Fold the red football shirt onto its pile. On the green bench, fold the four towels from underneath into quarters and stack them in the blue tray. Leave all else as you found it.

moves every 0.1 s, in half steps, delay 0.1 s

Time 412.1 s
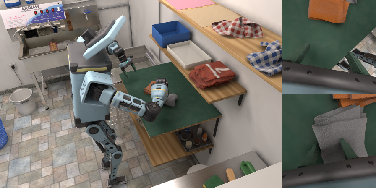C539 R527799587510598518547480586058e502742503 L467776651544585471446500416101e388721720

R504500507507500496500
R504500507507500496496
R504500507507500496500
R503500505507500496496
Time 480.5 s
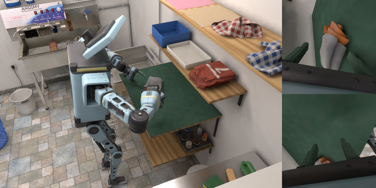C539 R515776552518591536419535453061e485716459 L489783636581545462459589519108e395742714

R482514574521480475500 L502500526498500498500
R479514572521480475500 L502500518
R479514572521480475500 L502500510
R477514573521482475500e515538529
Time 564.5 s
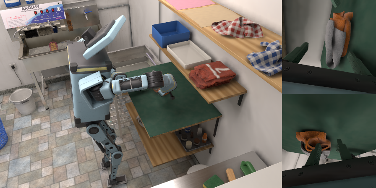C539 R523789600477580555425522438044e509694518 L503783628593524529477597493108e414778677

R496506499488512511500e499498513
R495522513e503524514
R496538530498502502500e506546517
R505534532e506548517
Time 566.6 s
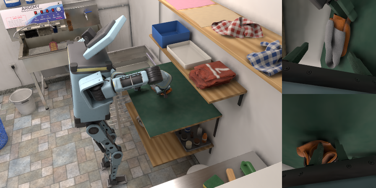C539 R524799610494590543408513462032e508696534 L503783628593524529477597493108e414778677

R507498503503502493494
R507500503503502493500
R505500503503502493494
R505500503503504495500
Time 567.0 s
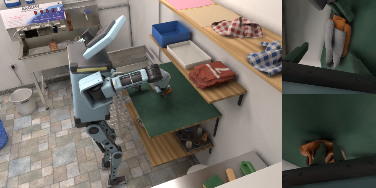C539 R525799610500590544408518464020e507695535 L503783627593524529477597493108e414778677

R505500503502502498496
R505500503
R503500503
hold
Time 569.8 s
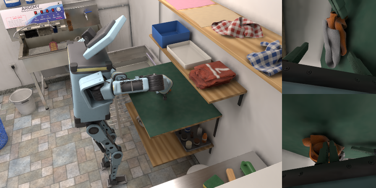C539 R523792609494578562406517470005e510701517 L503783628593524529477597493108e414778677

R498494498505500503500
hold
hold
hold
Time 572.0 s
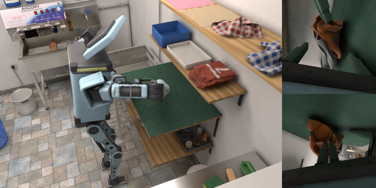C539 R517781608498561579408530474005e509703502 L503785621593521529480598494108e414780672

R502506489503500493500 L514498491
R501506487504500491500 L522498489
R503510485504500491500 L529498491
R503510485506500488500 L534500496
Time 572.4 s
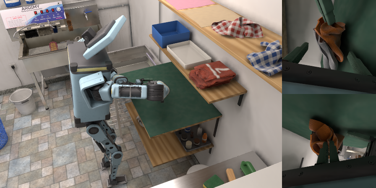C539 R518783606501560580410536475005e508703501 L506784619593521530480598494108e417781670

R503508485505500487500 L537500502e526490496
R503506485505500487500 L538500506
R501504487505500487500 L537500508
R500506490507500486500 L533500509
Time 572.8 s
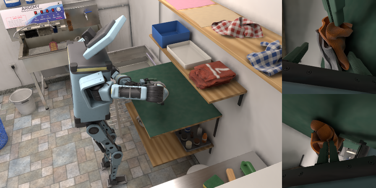C539 R518784602507556582414545476005e508704498 L515784620593521530480598494108e422779669

R499506488507500486500 L528500508
R497508486505500487500 L524498507
R497506486505500487500 L515500505
R495508487505500487500
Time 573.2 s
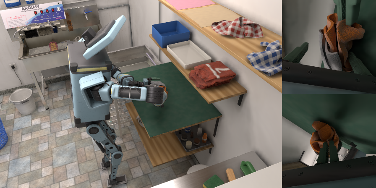C539 R518786600512552585419554478005e507705497 L520784622593521530480598494108e425778668

R495512485506500488500e496520482 L500500502
R495512485506500488500e495526479 L500496500
R495510487506500488500e493526479 L500496500
R495510489504500491500e494522481 L500496500
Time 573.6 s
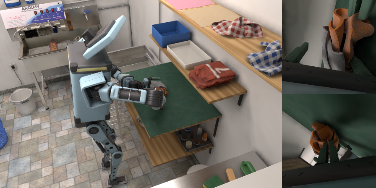C539 R517788597516547587424562481005e507708494 L521784622593521530480598493108e425778668

R498506492503500493500e494520483 L500496502
R499506494501500496500e495518485 L500496502
R499502496501500496500
hold
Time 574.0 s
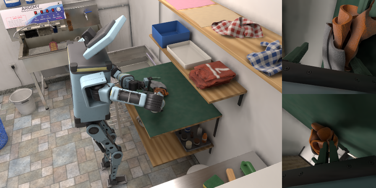C539 R516789595519545587427566482005e506713490 L521783622593521530480598493108e425777669

hold
hold
hold
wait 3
L500502500500500502497
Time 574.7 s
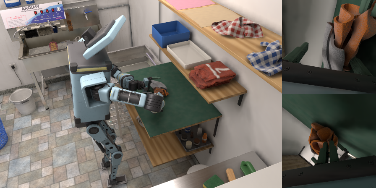C539 R516790595519545587427566482005e505713490 L521783622593521530480598493108e425777669

L500502498499500504497
L500502498497500505497
L500502500497500507500
L500502502496500511497
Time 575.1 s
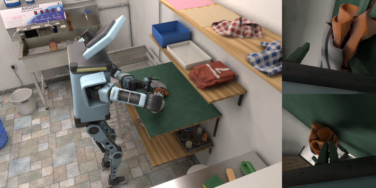C539 R516790595519545587428566482005e505713490 L521783622593524529477597492102e426777668

L500502500497500513500
L500504498497500513497
L498506498497500513500
L498506500496500511497
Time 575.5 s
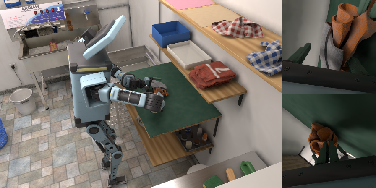C539 R516790595519545587428566482005e505713490 L521784622590534529468594490096e427777668

L498506500496500509500
L498508498497500507497
L496508499499500504500
L496508499498500502497
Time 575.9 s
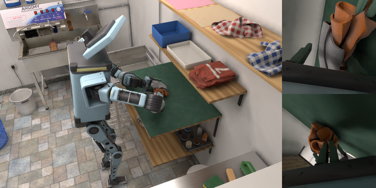C539 R516790595519545587427566482005e505713490 L520786622587540528462592488090e427777668

L498506498
L498506498500500500497
hold
L498502500500500500497
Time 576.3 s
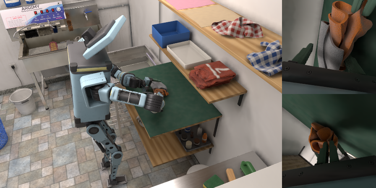C539 R516790595519545587427566482005e505713490 L519787621587540528462591487084e426777667

hold
L500500500500500500497
hold
L500500500500500500497
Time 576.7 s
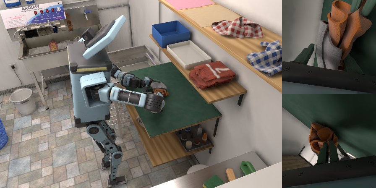C539 R516790595519545587428566482005e505713490 L519787622587540528462591487078e426777668

hold
L500500500500500500497
hold
L500500500500500500497
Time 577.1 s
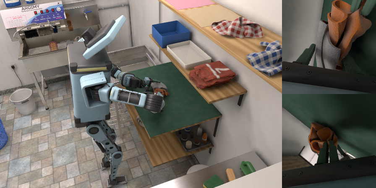C539 R516790595519545587428566482005e505713490 L519787622587541528462591487072e426777668

hold
L500500500500500500497
hold
L500500500500500500497
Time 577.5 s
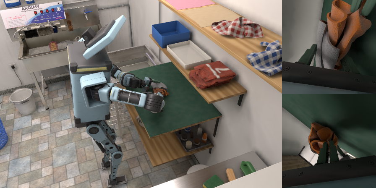C539 R516790595519545587428566482005e505713490 L519787622587541528462591487067e426777668

hold
L500500500500500500497
hold
L500500500500500500497
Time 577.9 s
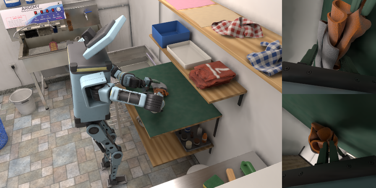C539 R516790595519545587428566482005e505713490 L519787622587541528461591487061e426777667

hold
L500500500500500500497
hold
L500500500500500500497
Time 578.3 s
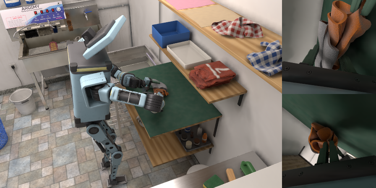C539 R516790595519545587427566482005e505713490 L519787621587541528461591487055e426777667

hold
L500500502500500500497
hold
L500500500502500500497
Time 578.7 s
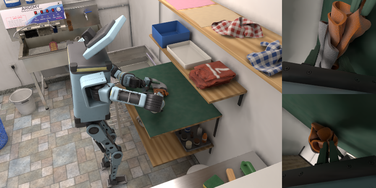C539 R516790595519545587428566482005e505713490 L519787622587541527461591487049e426777668

hold
L500500500500500500497
hold
L500500502500500500497
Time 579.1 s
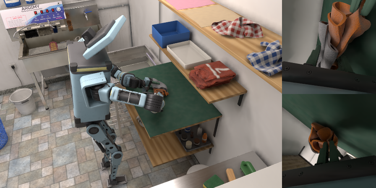C539 R516790595519545587428566482005e505713490 L519787621587541527461591487044e426777667

hold
L500500500500500500497
hold
L500498500500500500497
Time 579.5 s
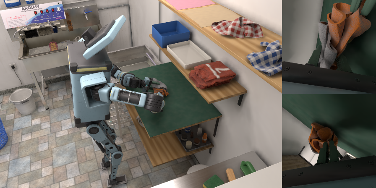C539 R516790595519545587428566482005e505713490 L519787622587541527461591487040e426777668

hold
L500500500500500500497
hold
L500500500502500500497
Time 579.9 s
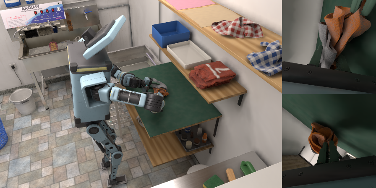C539 R516790595519545587428566482005e505713490 L519787622587541527461591487035e426777668

hold
L500500500500500500497
hold
L500500500500500500497
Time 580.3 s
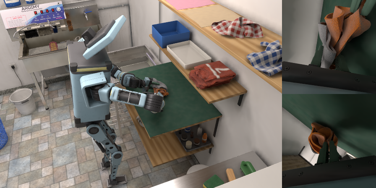C539 R516790595519545587428566482005e505713490 L519787621587541527461591487031e426777667

hold
L500500500500500500497
hold
R500496500 L500496500500500502497
R500488498498500502500 L498488500499500504500e512492506
R500478498499500504500e497488488 L496480499498500509497
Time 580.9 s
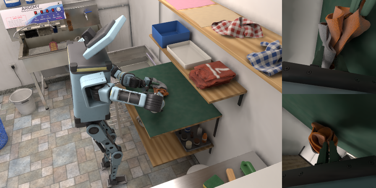C539 R516789595519545587427566482005e505713490 L519787621587542527460591487027e426777667

R498472498497500507500e495484485 L496476499498500511500
R497468497497500507500e496474491 L496474499497500513497
R497464497497500507500 L496470499495500513500
R497466497497500507500 L494472499495502515497
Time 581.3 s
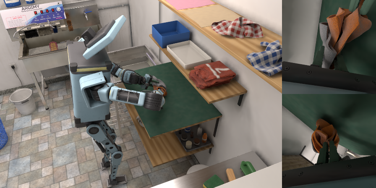C539 R516782595517547587424562481005e505708488 L518781621583549526453587485026e430775668

R498460498497500507500 L494466499496500517497
R497458497495500507500 L494464499496500517497
R495460497496500509500 L493466497496500517497
R498458498496500509500 L491466498496500517497
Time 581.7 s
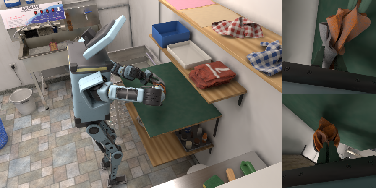C539 R515774594514550585421558479005e504699487 L517774621576560524443580482025e435773666

R497458497496498509500 L493464497494500518497
R497460497498498509500 L493466497494500518497
R497462497498500509500 L494468499496500517497
R498464498497500507500 L494470499495500515497
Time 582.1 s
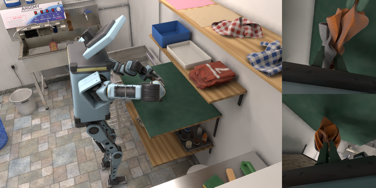C539 R515765594510553584418552477005e502691486 L515767620568570521433571479025e441769663

R498466498497500507500 L496472499495500513497
R498470498497500507500 L495476497496500511497e529474500
R498474498497500507500 L497478497498500511497e535454527
R498482498 L498484500498500509497e530450534
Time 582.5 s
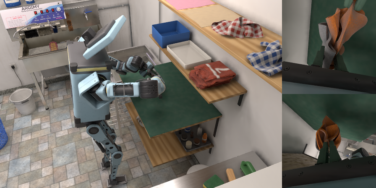C539 R514758593508555583415548477005e500685485 L514761620561577519427564477025e446765661

R500490500 L498492502499500504497e515470521
L498500500498500502497
L498500500500500502497
L500500500500500502497
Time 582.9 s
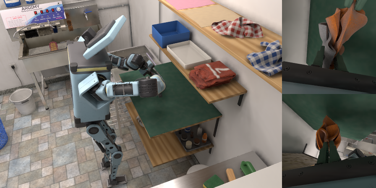C539 R514757593507555583415547476005e499682485 L514759620559578518425562476024e450758666

L500500500500500500497
L500500500500500500497
L500500500500500502497
L500500500500500502497
R500500498498500502511 L500500500500500500497
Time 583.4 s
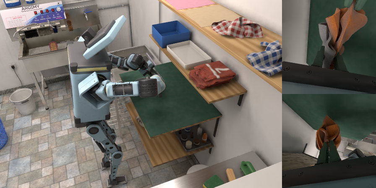C539 R514757593507555583415547476005e499682485 L514759620559579519425562476024e450758666

R500500498500500500500 L500500500500500500497
L498500500498500500497
R500500500 L500500500498500502497
L500500502500500502497
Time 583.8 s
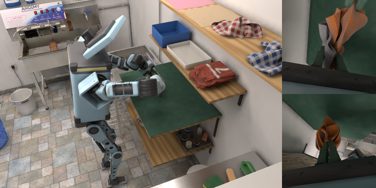C539 R514757593507555583415547476005e499682485 L514759620559578519425562476024e450758666

L500500500500500500497
R500500500500500500514 L500500500500500500497
L500500500500500500497
R500500500500500500505 L500500500500500502497
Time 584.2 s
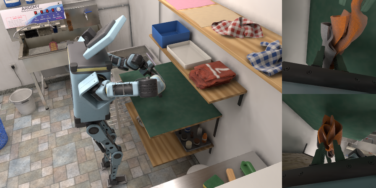C539 R514757593507555583415547476029e499682485 L514759620559579519425562476024e450758666

R499496494 L498500500500500502497
R499490486500500500506 L500498500500500500497
R498490474
R500496463502500502500 L500500498500500500497
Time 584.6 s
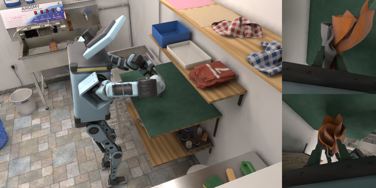C539 R514756592507555583415547476040e498682483 L514759620559579519425562476024e450758666

R502502456507500503500
R502508454511500502500 L500500500500500502497
R502512454512500499500
R502514456513500501504
